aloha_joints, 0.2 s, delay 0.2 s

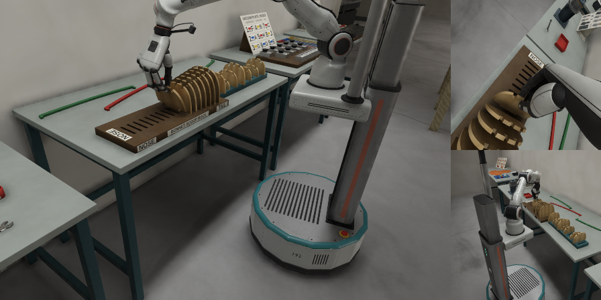R joints -33 49 58 -152 -70 151, 651 410 956, -1 -38 -92, 23 90 -37, 3, tips 21 55 176, 34 79 178, 9 79 178, -14 60 79, -31 60 72. Torso joints 537. Base. Camera 26 1444 1381, 28 -81 -51, -93 -36 6
[-0.582, 0.851, 1.012, -2.662, -1.218, 2.634, 0.02, 0.021, 0.055, 0.176, 0.034, 0.079, 0.178, 0.009, 0.079, 0.178, -0.014, 0.060, 0.079, -0.031, 0.060, 0.072, 0.537, 0.000, 0.000, 0.000]

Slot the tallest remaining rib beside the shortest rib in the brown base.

[-0.582, 0.855, 1.024, -2.667, -1.199, 2.626, 0.00, 0.023, 0.069, 0.172, 0.032, 0.071, 0.176, 0.009, 0.073, 0.175, -0.014, 0.061, 0.079, -0.031, 0.060, 0.072, 0.537, 0.000, 0.000, 0.000]
